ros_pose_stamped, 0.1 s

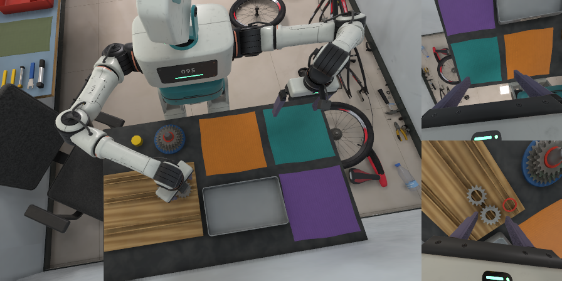R 505 -91 55, -1 0 -100, -71 70 0, 80. L 329 339 218, 0 0 -100, 0 -100 0, 128. Base. Camera 635 23 939, -32 2 -95, 15 99 -3
right_pose: {position: {x: 0.5052, y: -0.0913, z: 0.0555}, orientation: {x: 0.385, y: -0.923, z: -0.001, w: 0.003}}
right_gripper: {position: 0.0798}
left_pose: {position: {x: 0.3294, y: 0.3394, z: 0.2176}, orientation: {x: 1.000, y: 0.000, z: 0.000, w: 0.000}}
left_gripper: {position: 0.1280}
base: {forward: 0.0000, left: 0.0000, turn_left: 0.000}

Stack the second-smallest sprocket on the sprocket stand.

right_pose: {position: {x: 0.5087, y: -0.0904, z: 0.0445}, orientation: {x: 0.386, y: -0.923, z: 0.000, w: 0.000}}
left_pose: {position: {x: 0.3292, y: 0.3393, z: 0.2176}, orientation: {x: 1.000, y: 0.000, z: 0.000, w: 0.000}}
base: {forward: -0.0001, left: 0.0000, turn_left: 0.000}
